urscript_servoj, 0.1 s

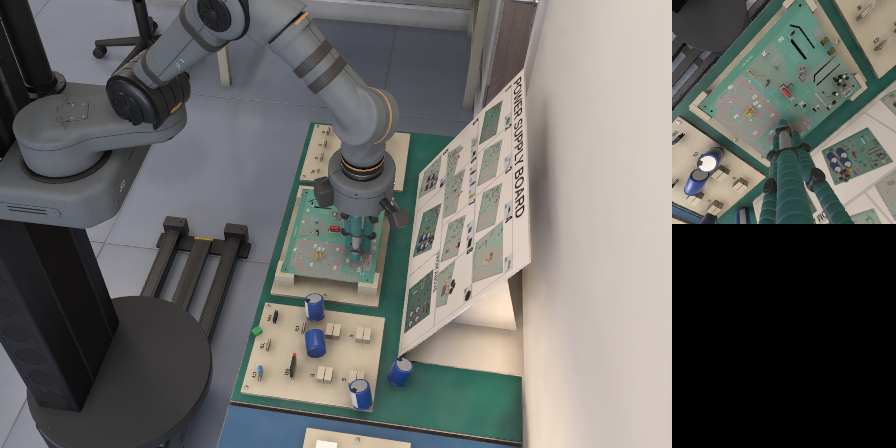R joints -21 40 34 97 -12 61 142, 568 -52 846, -2 7 -100, 1 100 7, 17. Torso joints 670. Base. Camera 655 -861 1775, -10 67 -73, 99 15 0
servoj([-0.3626, 0.6978, 0.5943, 1.6846, -0.2123, 1.0646, 2.4846])
rq_move(222)
set_torso([0.670])
set_base([0.000, 0.000, 0.0000])

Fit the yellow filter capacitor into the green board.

servoj([-0.3668, 0.7059, 0.5882, 1.6960, -0.2027, 1.0489, 2.4819])
rq_move(214)
set_base([0.000, 0.000, 0.0001])
